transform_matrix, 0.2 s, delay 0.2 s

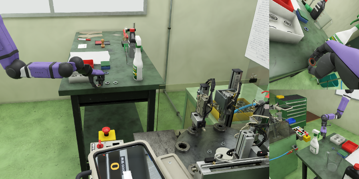R 394 297 76, 10 16 -98, 27 94 18, 23, tips 15 28 122, 24 67 123, 6 66 123, -8 28 66, -17 30 57. Base. Camera 984 -780 668, -28 84 -46, 95 32 1
matrix: -0.956 0.275 0.103 0.394 0.288 0.945 0.157 0.297 -0.054 0.180 -0.982 0.076; gripper: 0.023; thumb: 0.015 0.028 0.122; index: 0.024 0.067 0.123; middle: 0.006 0.066 0.123; ring: -0.008 0.028 0.066; little: -0.017 0.030 0.057
base: 0.000 0.000 0.000

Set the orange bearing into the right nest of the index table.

matrix: -0.903 0.409 0.128 0.379 0.428 0.876 0.224 0.306 -0.021 0.257 -0.966 0.113; gripper: 0.009; thumb: 0.016 0.038 0.119; index: 0.023 0.061 0.122; middle: 0.006 0.062 0.121; ring: -0.008 0.028 0.063; little: -0.016 0.030 0.058
